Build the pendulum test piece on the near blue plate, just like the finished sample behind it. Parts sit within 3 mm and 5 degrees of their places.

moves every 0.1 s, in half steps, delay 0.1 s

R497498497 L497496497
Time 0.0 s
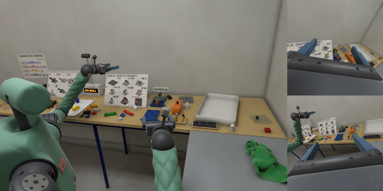C523 R504617446497507600600505503110e499667279 L436589605575507566566502425110e312676592

R497494497 L497492497
R499486498e502492506 L497484497e500484503
R499476498e501482504 L497474497e500474500
R497464497e501470504 L497464497e500464500
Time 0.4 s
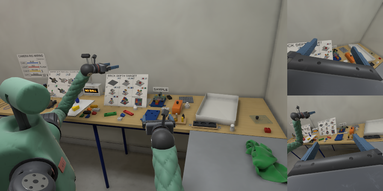C523 R504614447497507600600506503110e499665279 L436586605575507566566502425110e312673592

R497456497e504464505 L499456496e500456503
R500446497e506458508 L499446496e501444507
R500450497e505462506 L499448498e501446504
R497456497e502464506 L499454498e500452503
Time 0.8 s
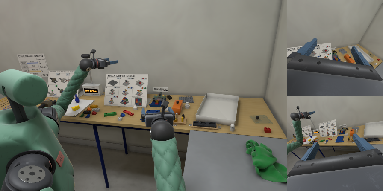C523 R505604446497507600600506503110e499656279 L436576605575507566566502425110e312664593

R497456497e501462504 L497454497e498454501
R497456497e501462504 L496456495e500456500
R497452497e502460506 L497450497e501450502
R499452498e502460506 L499450496e500450503
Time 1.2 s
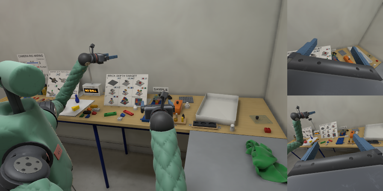C523 R504595446497507600600506503110e499646279 L436567605575507566566502425110e312654593

R500452497e502458506 L499452496e500450503
R499456496e503462503 L497456497e498454501
R497460497e501466504 L497458497e498456501
R497458497e502464506 L497456497e500456500
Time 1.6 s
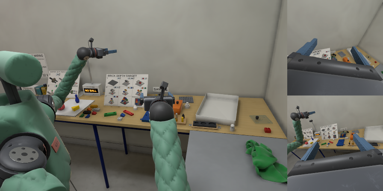C523 R504586446497507600600506503110e499637279 L436557605575507566566502425110e312645593

R497454497e502460506 L497452497e501452502
R497452497e504460505 L497452497e500450503
R497456497e502464506 L499456496e500454503
R497460497e502466506 L499458496e501456502
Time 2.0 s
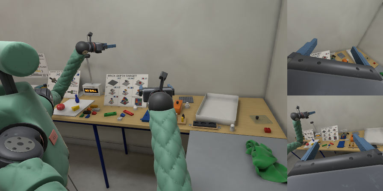C523 R504577446497507600600506503110e499628279 L436548605575507566566502425110e312636593

R500456497e502462506 L497454497e500452503
R500458497e502464506 L497456497e498454501
R497464497e500466503 L497462497e499460498
R497476497e498474501 L499474496e497472497
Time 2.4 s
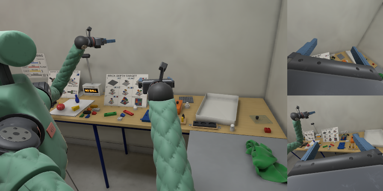C523 R504568447497507600600506503110e499619279 L436540605575507566566502425110e312627592

R497488497 L499486496
hold
L499496498
hold
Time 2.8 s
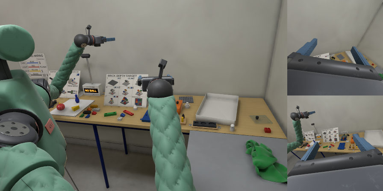C523 R504567447497507600600506503110e499618278 L436539605575507566566502425110e312626592

hold
hold
B501505504
B504515513
B507527523
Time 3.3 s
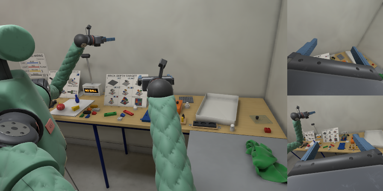C523 R504567448496507600600506504110e501618284 L434538606574507567567502426110e308626594

B508537530
B509544536
B510546538
B510542534
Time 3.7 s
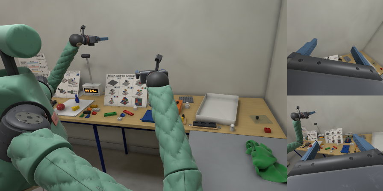C523 R497567480486507599599506513110e510618317 L412539631567507573574502432110e288627606

B508534528
L503488482 B505521519
hold
hold
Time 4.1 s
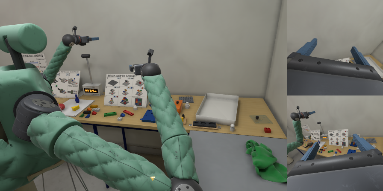C523 R490567502480508598598506520110e513617333 L395539646562507578578502437110e276625612

hold
hold
hold
hold
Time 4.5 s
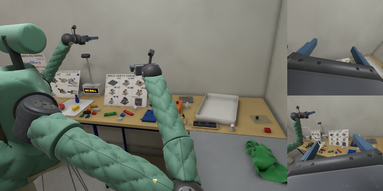C523 R490567501480507598598506520110e514618336 L395538645562507578578502437110e275627611

hold
hold
hold
hold
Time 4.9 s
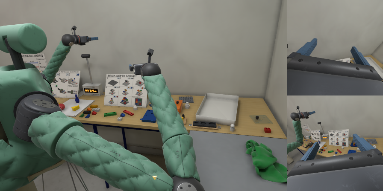C523 R490567502480507598598506520110e514617335 L395539645562507578578502437110e276626612

R507518512496502500496
R516542530490506499489
R527564545486508499500
R532578551484510500481
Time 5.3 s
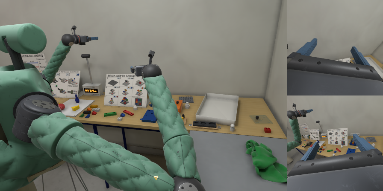C523 R493573506482512598598506517101e515620340 L395539645562507578578502437110e276626611

R533584552482512501500
R536584553479512500493
R536584553479512500500e515520556
R536584553481512499493
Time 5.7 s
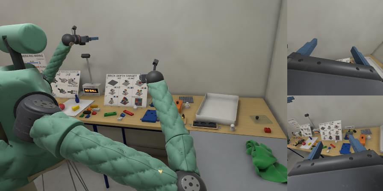C523 R501592519490526596599508508084e518625350 L395539645562507578578502437110e276626611

R536584553481512499500
R534586554479512500493
R533584552481512499500
R536586553481512499492e508520564
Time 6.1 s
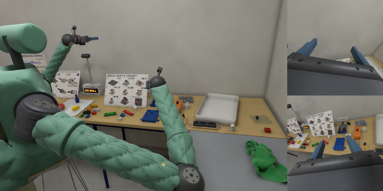C523 R509611531498539592600509499070e519631363 L395539645562507578578502437110e276626611

R536582553481512499500
R536584553480512497493
R533586552479512500500
R535582551479512500493
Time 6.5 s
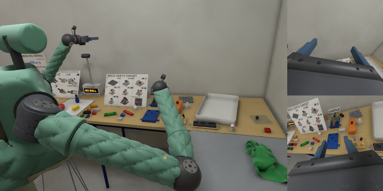C523 R517631543506552585599507489055e520635377 L395539645562507578578502437110e276626611

R535584551481512499500e500514575
R535584551481512499492
R535582551481512499500
R535582551481512499492
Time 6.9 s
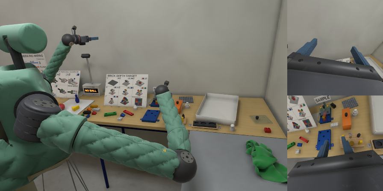C523 R525650556513564576598505480040e520638392 L395539645562507578578502437110e276626611

R533574548483512498500
R528566542484510500500
R521558534488508500500
R516552525493504499500
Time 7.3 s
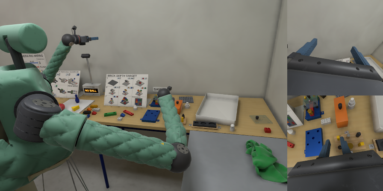C523 R532666566518573566596502472032e518641405 L395539645562507578578502437110e276626612

R510548518497502499500e493510536
R508540514499502498500e493510529
R504524507
hold
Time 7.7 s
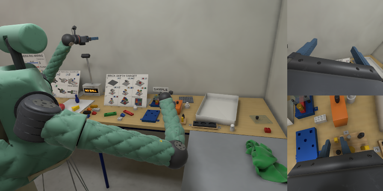C523 R534677571520575564596500471032e517643409 L395539645562507578578502437110e276626612

R499496498500500500500
hold
R499498498
R502514504
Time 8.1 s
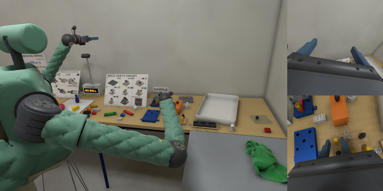C523 R534677571520575564596500471032e517643409 L395539645562507578578502437110e276626612

R503530510
R502534512500502500500
R503528510
R502526508
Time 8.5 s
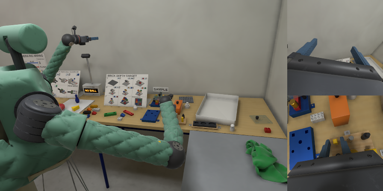C523 R535684574520575563595500470032e515646412 L395539645562507578578502437110e276626612

R500520504
R499508503
R499500498
hold
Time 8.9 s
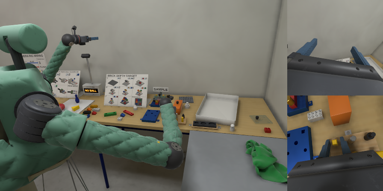C523 R535687575520575563595500470032e514648413 L395539645562507578578502437110e276626612

R500496496500500500468
R499496498
hold
hold
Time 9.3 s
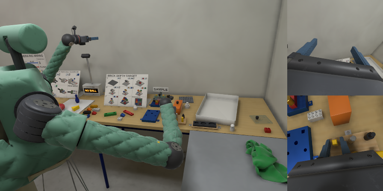C523 R535687575520575563595500470014e514647413 L395539645562507578578502437110e276626612

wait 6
R498494496
hold
hold
hold
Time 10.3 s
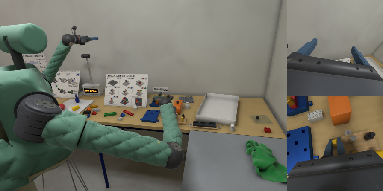C523 R535687575520575563595500470013e514647413 L395539645562507578578502437110e276626612

R499476498
R499456498
R497432499
R489422504
R462436526
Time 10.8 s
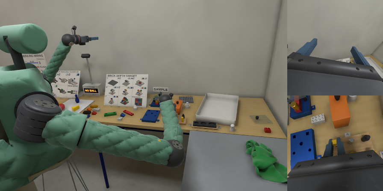C523 R535677575520575563595500470013e516643414 L395539645562507578578502437110e276626612

R436458549
R420482562e482498576
R413492566
R415494565
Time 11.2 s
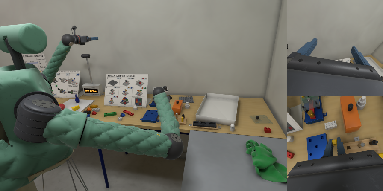C523 R520670586520575563595500470013e514642427 L395539646562507578578502437110e276626612

R414496563
R414496563
R424498558
R440514545
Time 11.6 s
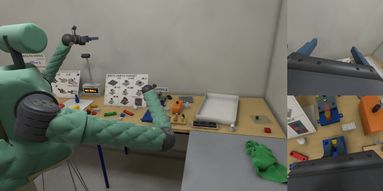C523 R503670600520575563595500470013e507644443 L395539645562507578578502437110e276625612

R458532528502498499500
R481540511
R494534501
R501524497
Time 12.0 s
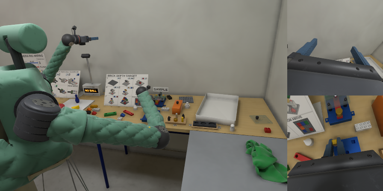C523 R495677606520575564596500470013e503648446 L395539645562507578578502437110e276625612

R501516497
R498510496
R498508496
hold
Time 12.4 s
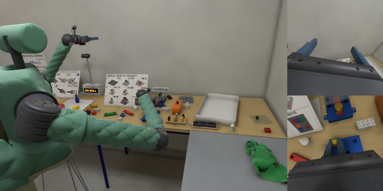C523 R495681606520574564596500471013e502650446 L395539645562507578578502437110e276625612

R501498497
hold
hold
R499496498
R502500499
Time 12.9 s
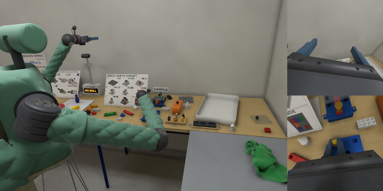C523 R495682606520574564596500471013e502650446 L395539645562507578578502437110e276625612

R503504501498502501500
R502506499
R499506498500500500500
R499506498
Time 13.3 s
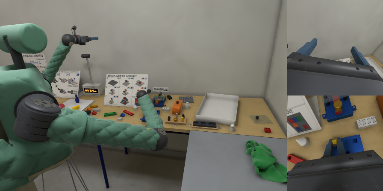C523 R496684607520575563595500470013e501650446 L395539645562507578578502437110e276625612

R499506498
R498506496
R501508497
R501508497
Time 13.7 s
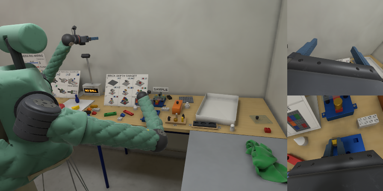C523 R496686607520575563595500470013e501651446 L395539645562507578578502437110e276625612

R501506497
R498504496
hold
hold
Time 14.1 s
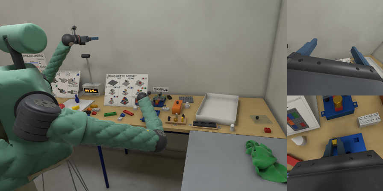C523 R496687607520575563595500470013e500652446 L395539645562507578578502437110e276625612

R501496497
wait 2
R499496498500500500515
R499496498500500500512
hold
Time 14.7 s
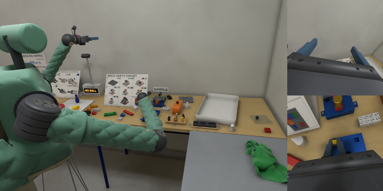C523 R496687607520575563595500470025e500652446 L395539645562507578578502437110e276625612

hold
R498484492
R495462487
R503442473
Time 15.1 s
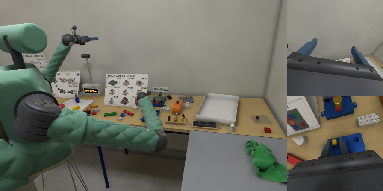C523 R495684606520575563595500470025e501651445 L395539645562507578578502437110e276625612

R519432455e530470476
R541442441500500500505
R561466432
R570486429
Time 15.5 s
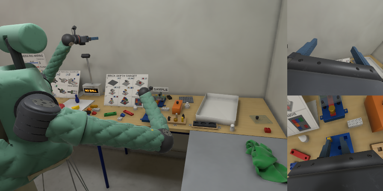C523 R503673594520575563595500470030e509646435 L395539645562507578578502437110e276625612

R577488428
R575488429
R573490430
R577490428e523482435
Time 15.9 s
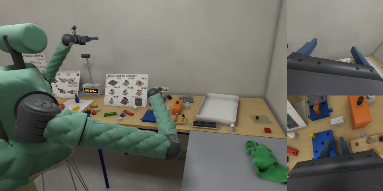C523 R520672579520575563595500470030e515644419 L395539645562507578578502437110e276626612

R575488429
R578488425
R572490428
R571490431500500500505
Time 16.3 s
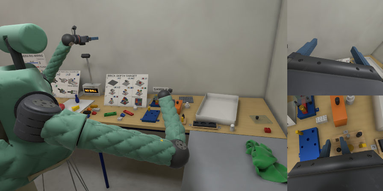C523 R537670564520575563595500470030e519640403 L395539645562507578578502437110e276626612

R571490434
R565496439
R554508452500500500497
R539522472
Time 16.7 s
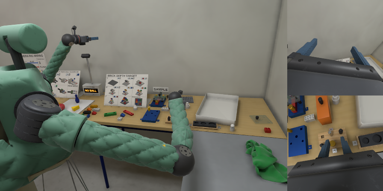C523 R550670552520575563595500470035e520637392 L395539645562507578578502437110e276626612

R523532492e497506506
R510528501
R503512501
hold
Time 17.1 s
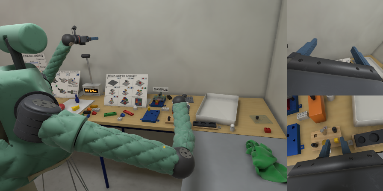C523 R554676551520575563595500470032e520638392 L395539646562507578578502437110e276626611

hold
R499496498
hold
hold
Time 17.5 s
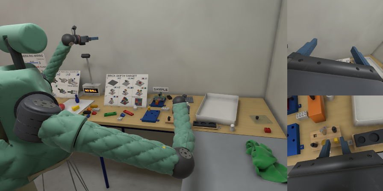C523 R554676551520575563595500470032e520638392 L395539645562507578578502437110e276626611

hold
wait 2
R500514504
R503530510
R501536511
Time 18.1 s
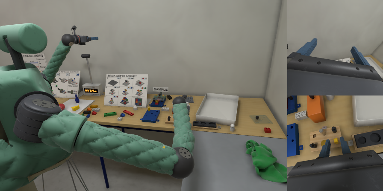C523 R554679553520575563595500470032e519640393 L395539645562507578578502437110e276626611

R503532510
R502526508
R501518506
R501510502
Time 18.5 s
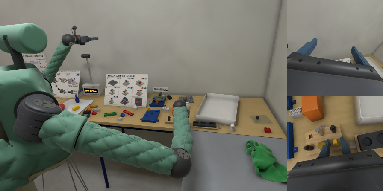C523 R555686555520575563595500470032e518643396 L395539645562507578578502437110e276626611

R499500498
hold
R499496498502500499468
hold
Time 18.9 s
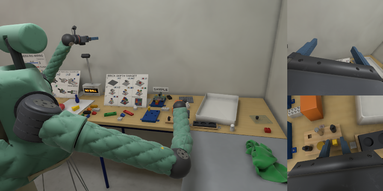C523 R555686555520575563595500470032e518643396 L395539645562507578578502437110e276626611

hold
hold
hold
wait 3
R498478496
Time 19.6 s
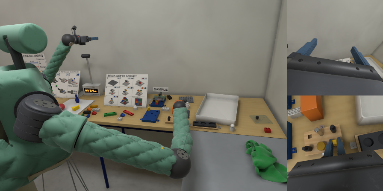C523 R555686555520575563595500470013e518643396 L395539645562507578578502437110e276626611

R498456496
R497432499
R490422508
R467438532
